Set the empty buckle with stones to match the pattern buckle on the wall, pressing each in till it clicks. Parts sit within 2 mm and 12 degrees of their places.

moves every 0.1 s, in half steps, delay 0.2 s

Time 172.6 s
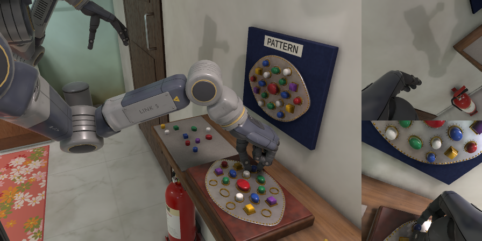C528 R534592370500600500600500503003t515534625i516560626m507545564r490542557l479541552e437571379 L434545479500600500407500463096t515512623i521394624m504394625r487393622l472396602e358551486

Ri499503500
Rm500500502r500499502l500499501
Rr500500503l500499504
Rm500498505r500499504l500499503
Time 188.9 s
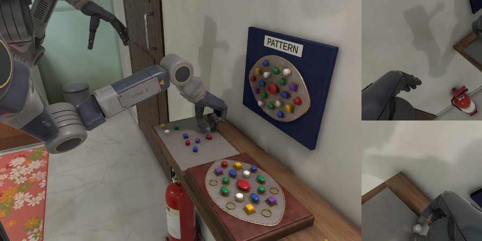C528 R514600427500600500585500552009t515529625i515564625m506544575r490540566l479539560e425571381 L434545479500600500407500463096t515512623i521394624m504394625r487393622l472396602e358551486

Rt500503500i500496500
Rt500503500
Rt500501500i500499500
Rt501504499i501496499m500500498r500501499l500500499
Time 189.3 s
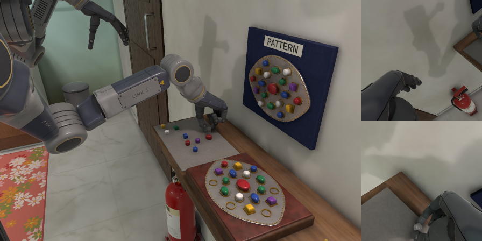C528 R514600427500600500585500552003t515534624i515562625m506544575r490540566l479539560e425571381 L434545479500600500407500463096t515512623i521394624m504394625r487393622l472396602e358551486

Rt500506498i501493498m500500497r500500497l500500497
R497494500m500500497
R497482500499498499500t500506498i501492498m500500497r500500497l501500497
R501466493t501507498m500500497r500500497l501501497
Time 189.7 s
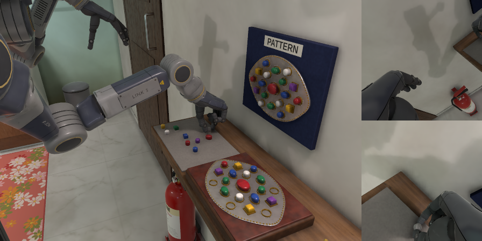C528 R514600427500600500585500552002t515536624i516561626m506544573r490540564l479539558e425571381 L434545479500600500407500464096t515512623i521394624m504394625r487393622l472396602e358551486

R506456478500496500500m500500497
R513456458500494500500i501494498m500500497r500500497l500500498e521486513
R522464434500494500500m500500497r500501498l500501498e526492507
R528474415500496500500e533498500
